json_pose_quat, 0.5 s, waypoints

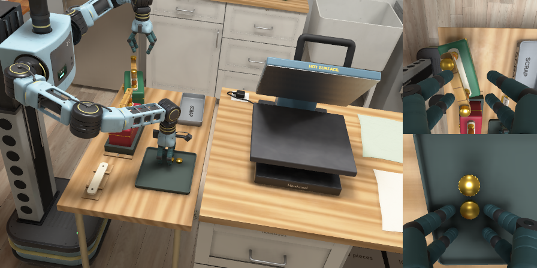R 544 -140 21, 0 0 -100, 1 -100 0, 36, tips 18 -26 131, 19 26 131, -19 25 131, -19 -25 131. L 353 269 254, 0 0 -100, 100 0 0, 44, tips 19 30 131, 19 -30 131, -19 -30 131, -19 30 131. Base. Camera 736 -1334 1090, -4 79 -61, 99 12 9
{"right": {"position": [0.544, -0.140, 0.021], "rotation": [0.001, -1.000, -0.004, 0.000], "gripper": 0.036, "thumb": [0.018, -0.026, 0.131], "index": [0.019, 0.026, 0.131], "middle": [-0.019, 0.025, 0.131], "ring": [-0.019, -0.025, 0.131]}, "left": {"position": [0.353, 0.269, 0.254], "rotation": [0.000, 0.708, 0.707, -0.001], "gripper": 0.044, "thumb": [0.019, 0.030, 0.131], "index": [0.019, -0.030, 0.131], "middle": [-0.019, -0.030, 0.131], "ring": [-0.019, 0.030, 0.131]}, "base": [0.000, 0.000, 0.000]}

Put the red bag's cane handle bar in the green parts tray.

{"right": {"position": [0.494, -0.097, 0.154], "rotation": [-0.001, -0.962, 0.272, -0.001], "gripper": 0.037, "thumb": [0.019, -0.026, 0.131], "middle": [-0.019, 0.026, 0.131], "ring": [-0.019, -0.026, 0.131]}, "left": {"ring": [-0.019, 0.031, 0.131]}}
